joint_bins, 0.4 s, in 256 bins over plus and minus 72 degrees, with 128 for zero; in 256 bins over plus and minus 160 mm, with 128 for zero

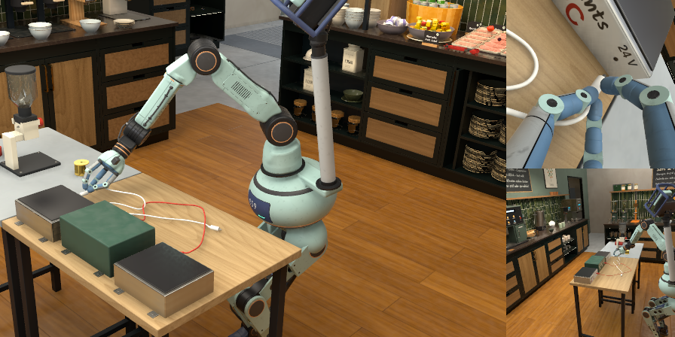R joints 21 30 105 -67 -30 110, 619 -130 845, 75 17 -64, 46 -83 32, 8, tips 0 1 145, 18 10 146, -10 11 147. Torso joints 166. Base. Camera 1229 1795 1796, -50 -77 -40, -85 53 4

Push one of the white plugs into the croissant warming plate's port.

130 134 121 126 116 123 10 128 128 128 128 128 128 128 128 128 128 128 128 128
